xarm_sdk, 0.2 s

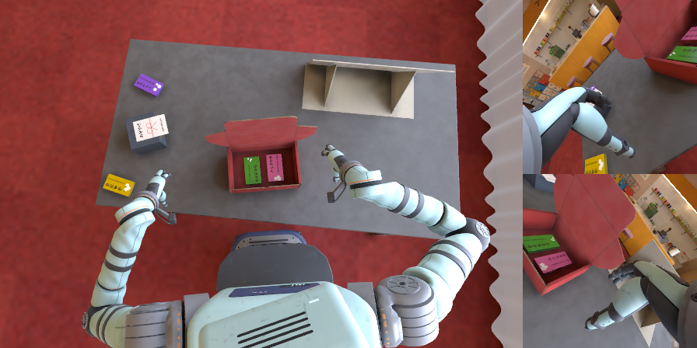R 382 -197 982, 0 1 -100, 97 25 0, 75, tips 13 -4 105, 18 83 105, 3 83 105. L 352 304 953, 0 0 -100, -100 9 0, 78, tips 13 6 105, 18 -85 105, 3 -84 106. Base. Camera 180 9 1886, 21 0 -98, -7 -100 -2
right.set_servo_cartesian([382.3, -196.6, 981.6, -179.9, -0.4, 104.6])
right.set_gripper_position(787)
right.move_thumb(12.6, -4.2, 104.5)
right.move_index(17.7, 82.8, 105.2)
right.move_middle(3.0, 83.1, 105.1)
left.set_servo_cartesian([352.0, 304.4, 953.4, 180.0, 0.3, -95.1])
left.set_gripper_position(819)
left.move_thumb(12.9, 5.9, 104.5)
left.move_index(18.0, -84.7, 105.2)
left.move_middle(3.4, -83.9, 105.6)
base.move(0.0, 0.0, 0.0)

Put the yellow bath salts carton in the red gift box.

right.set_servo_cartesian([381.7, -193.2, 982.5, -179.9, -0.2, 104.6])
right.move_thumb(12.7, -4.1, 104.6)
right.move_index(17.7, 83.0, 105.1)
right.move_middle(3.0, 83.3, 105.1)
left.set_servo_cartesian([351.5, 307.6, 952.5, 179.9, 0.0, -95.1])
left.set_gripper_position(816)
left.move_thumb(13.0, 5.2, 104.5)
left.move_middle(3.4, -84.1, 105.6)
base.move(0.4, -3.1, 0.4)
